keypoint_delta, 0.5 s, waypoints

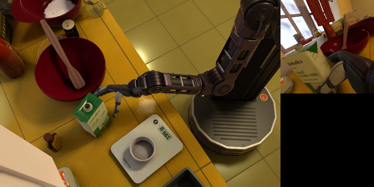R -179 997 382, -60 42 -68, -75 0 66, 81, tips 13 -11 102, 18 92 102, 3 92 104, -11 93 101, -23 90 84. Camera 1105, -5 92 39, 100 5 0

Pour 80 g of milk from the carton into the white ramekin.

R466509484516500498516500476t500515504i499492503m500494501r500498501l500499501
